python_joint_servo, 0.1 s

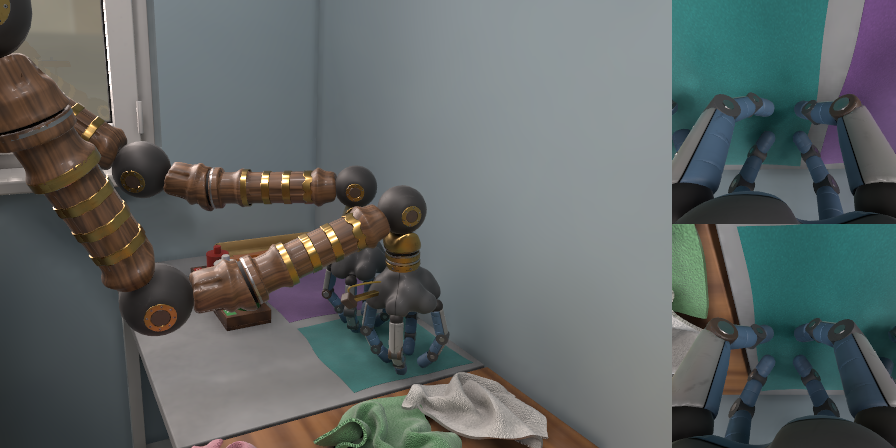R joints -3 21 24 93 -8 -106 -53, 673 -399 801, 10 -3 -100, 85 52 7, 45, tips 0 -32 179, 32 0 178, 0 32 179, -32 0 179. L joints -29 48 -20 48 12 -89 -14, 717 -235 801, 10 -2 -99, -52 85 -7, 45, tips 0 32 179, 33 2 179, 0 -32 179, -32 0 179. Torso joints 394. Base. Camera -47 -1023 1341, 63 72 -30, 76 -65 3
right.servo_j([-0.059, 0.358, 0.412, 1.630, -0.141, -1.854, -0.930])
right.gripper.move(0.045)
right.move_thumb(0.000, -0.032, 0.179)
right.move_index(0.032, 0.000, 0.178)
right.move_middle(0.000, 0.032, 0.179)
right.move_ring(-0.032, 0.000, 0.179)
left.servo_j([-0.512, 0.830, -0.357, 0.836, 0.204, -1.546, -0.251])
left.gripper.move(0.045)
left.move_thumb(0.000, 0.032, 0.179)
left.move_index(0.033, 0.002, 0.179)
left.move_middle(0.000, -0.032, 0.179)
left.move_ring(-0.032, 0.000, 0.179)
torso.move(0.394)
base.move(0.000, 0.000, 0.000)

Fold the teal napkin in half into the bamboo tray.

right.servo_j([-0.052, 0.372, 0.412, 1.602, -0.139, -1.834, -0.934])
right.move_index(0.032, 0.000, 0.179)
right.move_middle(0.000, 0.033, 0.179)
right.move_ring(-0.031, 0.000, 0.179)
left.servo_j([-0.518, 0.854, -0.355, 0.783, 0.204, -1.516, -0.257])
left.gripper.move(0.044)
left.move_index(0.032, 0.000, 0.179)
